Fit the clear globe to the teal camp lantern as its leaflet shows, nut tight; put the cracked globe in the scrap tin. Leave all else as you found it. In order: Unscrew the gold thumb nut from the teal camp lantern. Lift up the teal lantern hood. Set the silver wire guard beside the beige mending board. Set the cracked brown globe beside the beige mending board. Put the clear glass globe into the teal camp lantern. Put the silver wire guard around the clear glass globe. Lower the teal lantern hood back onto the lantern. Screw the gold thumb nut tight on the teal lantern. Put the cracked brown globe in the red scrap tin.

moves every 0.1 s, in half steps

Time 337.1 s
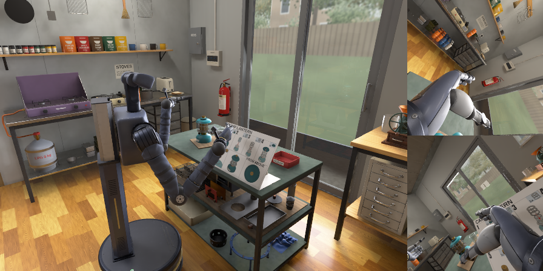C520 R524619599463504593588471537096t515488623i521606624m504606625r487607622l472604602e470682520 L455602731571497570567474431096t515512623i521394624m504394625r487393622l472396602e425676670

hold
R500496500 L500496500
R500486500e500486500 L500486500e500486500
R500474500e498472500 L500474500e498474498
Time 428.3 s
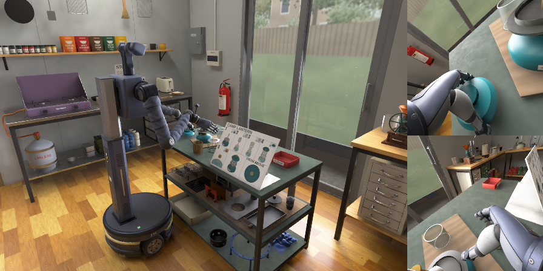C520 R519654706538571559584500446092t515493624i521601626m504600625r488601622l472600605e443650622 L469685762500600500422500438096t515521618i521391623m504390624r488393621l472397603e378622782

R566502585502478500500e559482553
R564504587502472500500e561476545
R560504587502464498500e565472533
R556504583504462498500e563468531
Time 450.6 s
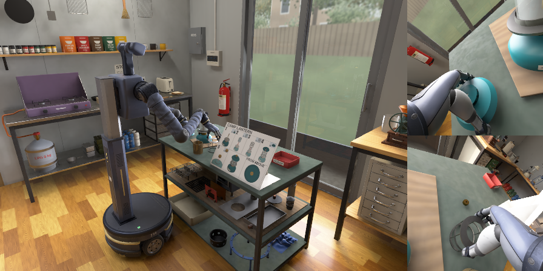C520 R521670684500600500594500466084t516500625i521600626m504599625r487596622l472596606e467637619 L469685762500600500421500438096t515521618i521391623m504390624r488393621l472397603e378621782

Rr500498500l500499500
hold
Rt499509500m501493500
hold
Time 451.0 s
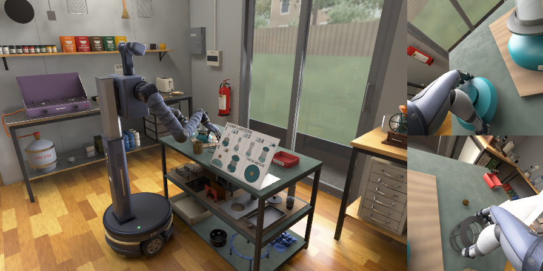C520 R521670684500600500594500466084t516499625i521599626m504598625r487595622l472595607e467637619 L469685762500600500421500438096t515521618i521391623m504390624r488393621l472397603e378621782

hold
hold
hold
R500486500e510492498
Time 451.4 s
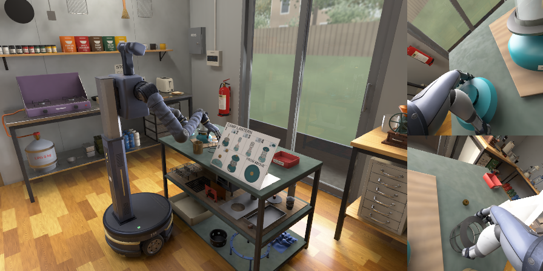C520 R521669684500600500594500466084t515499624i521599626m504598625r487595622l472595606e467637619 L469685762500600500421500438096t515521618i521391623m504390624r488393621l472397603e378621782

R500468500
R500440500
R498420500
R500420500
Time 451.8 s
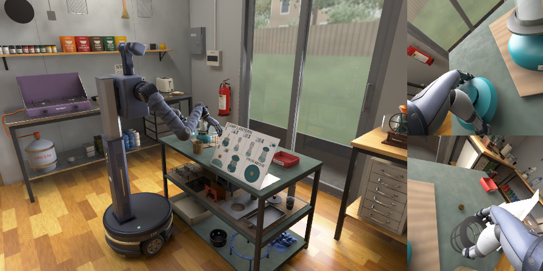C520 R521655684500600500594500466084t515499624i521599626m504598625r487595622l472595606e471634620 L469685762500600500421500438096t515521618i521391623m504390624r488393621l472397603e378621782

R500432502
R500436508500498500500e556442491
R496428514e599378468
R494422512e603348472
